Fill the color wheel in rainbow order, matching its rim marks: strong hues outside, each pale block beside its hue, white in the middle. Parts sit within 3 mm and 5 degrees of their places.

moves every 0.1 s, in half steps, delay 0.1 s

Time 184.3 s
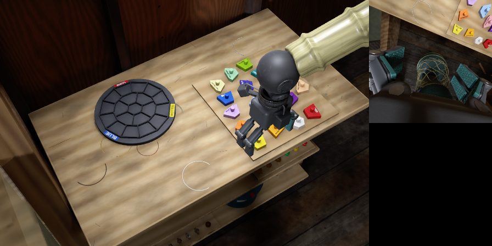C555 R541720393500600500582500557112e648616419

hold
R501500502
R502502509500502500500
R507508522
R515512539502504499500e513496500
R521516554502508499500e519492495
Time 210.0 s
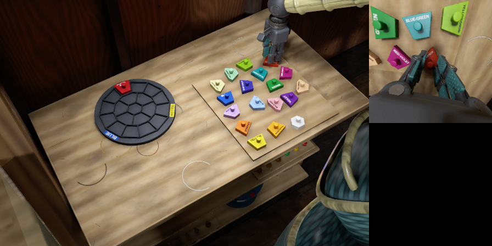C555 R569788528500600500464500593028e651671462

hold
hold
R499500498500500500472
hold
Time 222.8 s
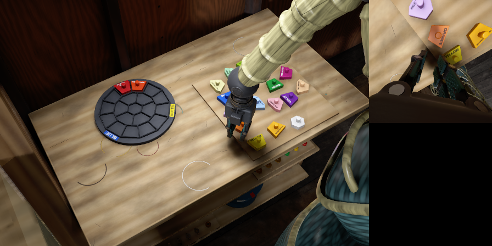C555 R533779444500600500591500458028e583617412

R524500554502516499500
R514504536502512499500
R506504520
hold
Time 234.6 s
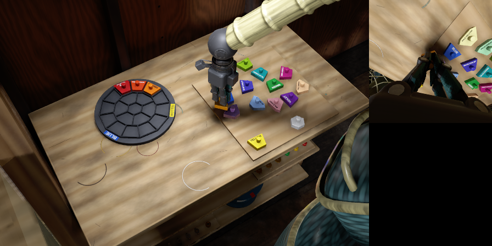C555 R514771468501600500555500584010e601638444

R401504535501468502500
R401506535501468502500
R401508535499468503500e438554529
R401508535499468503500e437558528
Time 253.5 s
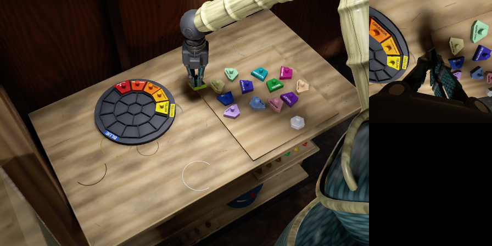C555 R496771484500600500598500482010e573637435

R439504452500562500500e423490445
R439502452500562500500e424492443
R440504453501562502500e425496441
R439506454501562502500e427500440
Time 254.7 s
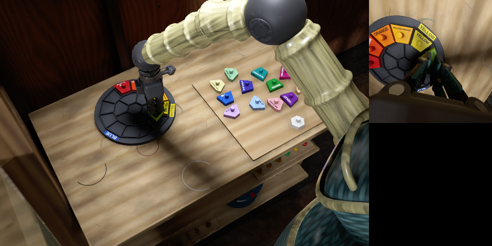C555 R465775461500600500533500405010e538638406

hold
R499522498
R499544498
R497548499
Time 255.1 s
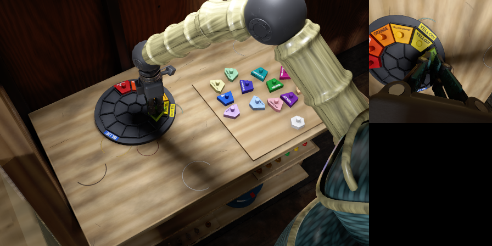C555 R465778460500600500533500406010e536641408

R500536500
R502522499
R500516500
hold
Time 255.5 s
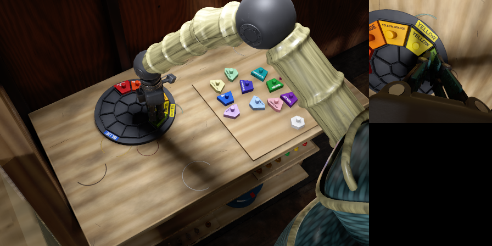C555 R465785461500600500533500406010e533644409

R499502498
hold
hold
R500500500500500500512
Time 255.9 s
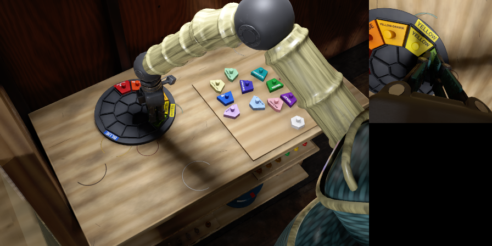C555 R465786461500600500533500406010e533644409

hold
hold
hold
R500494500
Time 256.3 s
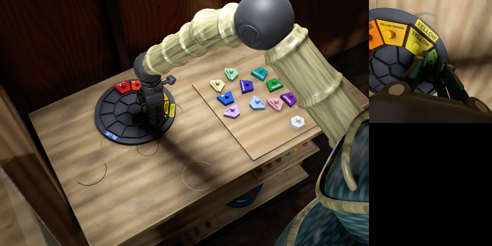C555 R465786461500600500533500406022e533644409

R500466500
R506440501500498500506e529468490
R534448511500490500500e547464505
R566472524500482500500e558466522
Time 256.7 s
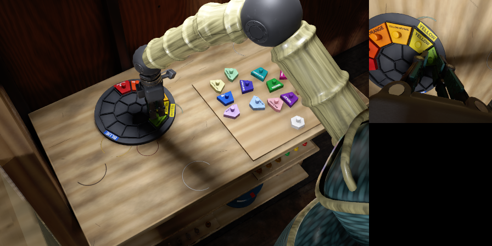C555 R468777462500600500536500407028e539639408

R583486531500478500500e566470531
R591488533500478500500e571472535
R593490532500478500500
R591492533499478498500
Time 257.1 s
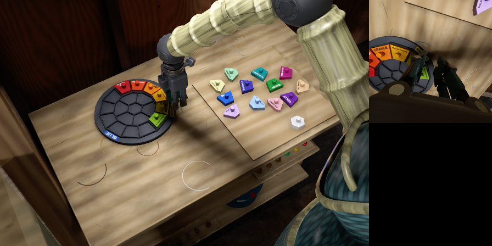C555 R488774469499600500551501414028e554632416

R594496534499478498500
R594496534500478500500e578484535
R594496534500478500500e578488535
R593498535499480498500e575490530
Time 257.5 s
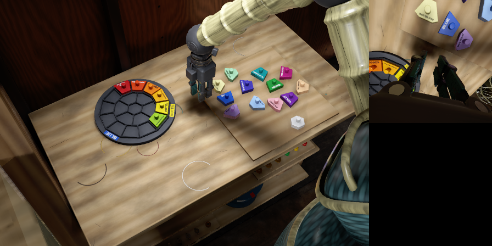C555 R509774476499600500565500424028e571628423

R591498533501480497500e575492527
R593498532502478499500e577494526
R594498534500478500500
R593500535499478498500
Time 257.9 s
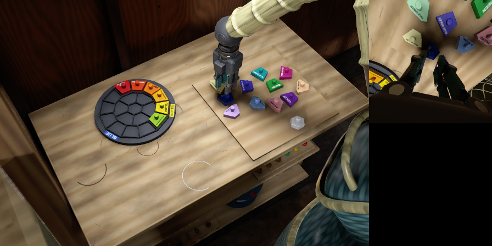C555 R529773484499600500577501436028e589627429

R591504533499478498500
R591504533502478499500e583504520
R594504534502478499500
R591504533500478500500
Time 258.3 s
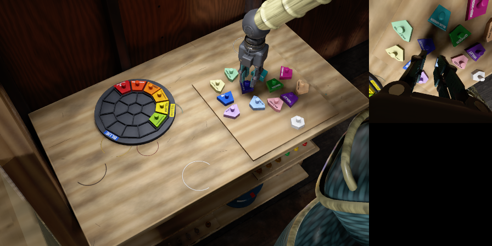C555 R550774492500600500586501450028e608628434

R584508529499478498500
R574510525501480497500
R555508521502484499500e550512510
R535506513500488500500
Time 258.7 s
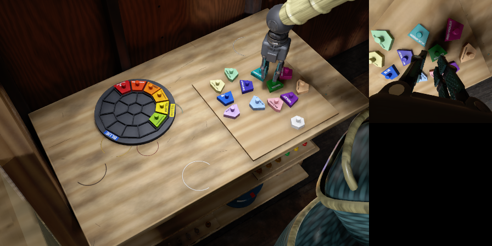C555 R566776498499600500593500463028e622631437

R518504505
hold
hold
hold
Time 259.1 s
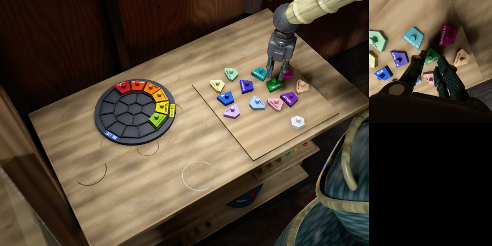C555 R568777498500600500594500466028e625632438

R500500500
R500512500
R499534498
R498544497
